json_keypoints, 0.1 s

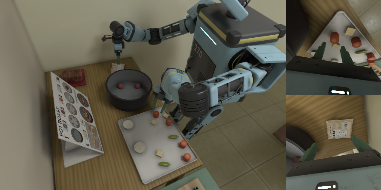R 518 -300 129, 0 0 -100, 0 -100 0, 110. L 333 135 74, 27 23 -93, -66 75 0, 48. Base. Camera 591 693 808, -19 -66 -72, -98 19 8
{"right": {"points": [517.5, -300.3, 249.0, 517.6, -235.3, 129.0, 517.5, -365.3, 128.9]}, "left": {"points": [301.0, 107.1, 185.7, 310.8, 160.5, 73.5, 355.8, 109.8, 73.7]}, "base": [0.0, 0.0, 0.000]}

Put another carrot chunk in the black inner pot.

{"right": {"points": [517.5, -300.2, 248.7, 517.5, -235.2, 128.8, 517.5, -365.2, 128.7]}, "left": {"points": [300.7, 107.6, 180.3, 310.5, 161.1, 68.1, 355.4, 110.4, 68.3]}, "base": [0.0, -0.2, 0.000]}
